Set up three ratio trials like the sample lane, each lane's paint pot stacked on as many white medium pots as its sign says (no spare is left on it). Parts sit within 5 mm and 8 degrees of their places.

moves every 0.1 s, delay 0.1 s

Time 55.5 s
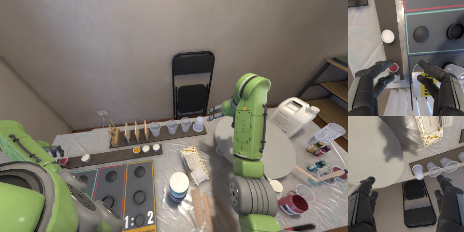C549 R561620353503594534401498514126t518426647i518574647m482574647r482426647e554606268 L353659314500600500506500400051t519534647i518467646m482466647r482534647e417610272

L492489507500499500500
L483490517500497500500
L477497524500496500500
L477513524500496500500
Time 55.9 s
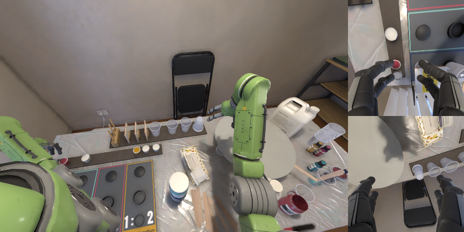C549 R561620353503594534401498514126t518426647i518574647m482574647r482426647e554606269 L348656319500600500508500400051t519534647i518466646m482466647r482534647e410605278

L482530519501496501500
L489543511501496501500
L494545506501496501500
L499538502
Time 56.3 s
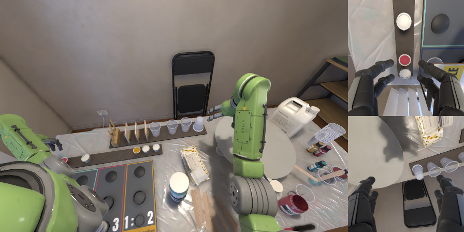C549 R561620352503594534401498514126t518426647i518574647m482574647r482426647e554606268 L342669326501600500514500401051t519534647i518466646m482466647r482534647e404608282

L500525500501498501500
L501512499
hold
hold
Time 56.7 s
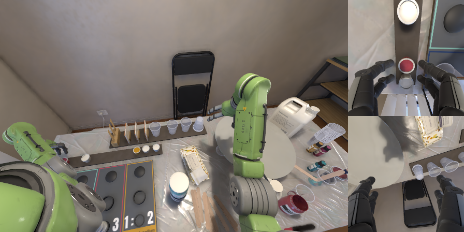C549 R561620353503594534401498514126t518426647i518574647m482574647r482426647e554606268 L341678327501600500517500401051t519534647i518466646m482466647r482534647e404610282

L501499499
L501500499t500497500i500503500m500503500r500497500
L501505498t500491500i500508500m500508500r500492500
L501512498t500488500i500512500m500512500r500488500
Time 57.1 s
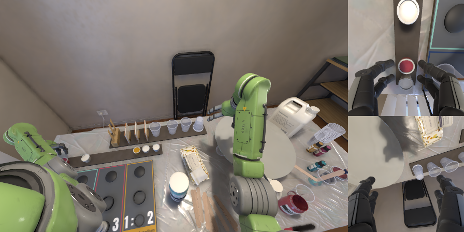C549 R561620353503594534401498514126t518426647i518574647m482574647r482426647e554606268 L341679327500600501517501401048t519532647i518468646m482468647r482532647e404610282

L501518498t500487500i500512500m500512500r500488500
L501521498t500494500i500511500m500511500r500489500
L501518498t500494500i500505500m500505500r500495500
L501514498t499496499i500502499m500503499r500497499
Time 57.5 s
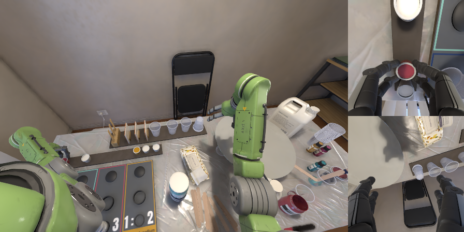C549 R561620353503594534401498514126t518426647i518574647m482574647r482426647e554606268 L341686326500600501516501401023t519520647i518480647m482480647r482520647e404612282

L501506499500500501500t499494497i500506497m500507497r500494497
Lt500497498i500504498m500506498r500495498
Lt500496499i500505499m500506498r500495499
L500497499i500505499m500506498r500495499
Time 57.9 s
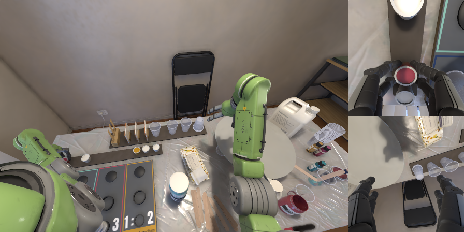C549 R561620353503594534401498514126t518426647i518574647m482574647r482426647e554606268 L341689326500600500517500401017t519516646i518483645m482483646r482517646e404614282

L500491499t500496499
L500483499500501500500t500496499
L501469498500504500500m500507498r500495498
L501457497500506500500r500494498
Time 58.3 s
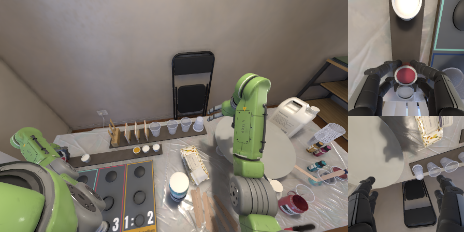C549 R561620353503594534401498514126t518426647i518574647m482574647r482426647e554606268 L341684326500600500515500401016t519515646i518484646m482483646r482517646e405613282

L500450494500507500500t500495498i500506498
L500449490500508499500i500507498m500508498r500493498
L499452484500509499500t500494498r500492498e499487494
L497457478499509500500r500492497
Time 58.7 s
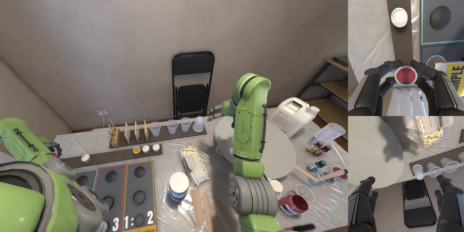C549 R561620353503594534401498514126t518426647i518574647m482574647r482426647e554606268 L341663322500600501503501400015t519515646i518484646m482483646r482516646e405606280

L496469470499508500500m500508497
L496479464500507499500
L495489457500507499500
L494494455500507500500
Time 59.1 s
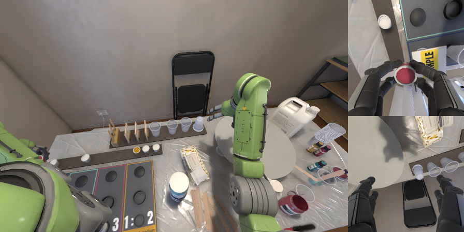C549 R561620353503594534401498514126t518426647i518574647m482574647r482426647e554606268 L339654311500600501494501400014t519514646i518484646m482483646r482516646e406605275

L496498463499506500500
L498499475499504500500
L499499488i500508497
hold
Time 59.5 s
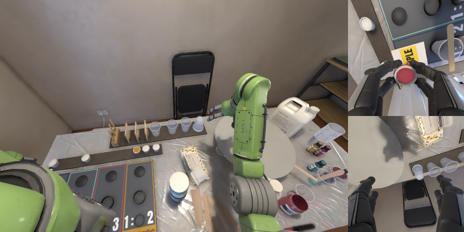C549 R561620353503594534401498514126t518426647i518574647m482574647r482426647e554606269 L337653298499600500486500401014t519514646i518484646m482483646r482516646e407606268

hold
hold
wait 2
L501498498
hold
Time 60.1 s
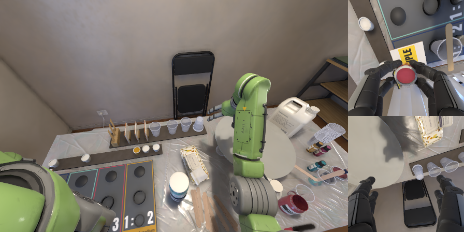C549 R561620353503594534401498514126t518426647i518574647m482574647r482426647e554606268 L337653298500600500486500401014t519514646i518484645m482483646r482516646e407606268

hold
hold
B500498501
B501491504
B501481508
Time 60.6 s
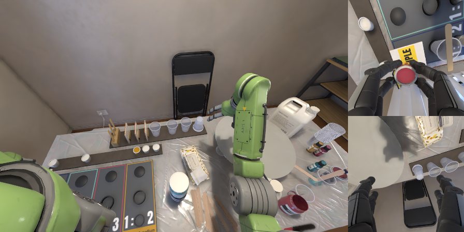C549 R561620353503594534401498514126t518426647i518574647m482574647r482426647e554606268 L337653298500600500486500401014t519514646i518484645m482483646r482516646e407606268

B502470513
B503461517
B504452521
B505445524
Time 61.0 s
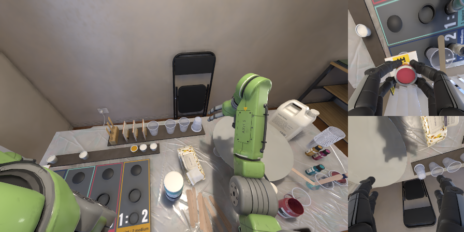C549 R562620353503594534401499514126t518426647i518574647m482574647r482426647e556606268 L339653298500600500486500401014t519514646i518484645m482483646r482516646e409606268

B505439526
B506434529
B506431530
B507429531
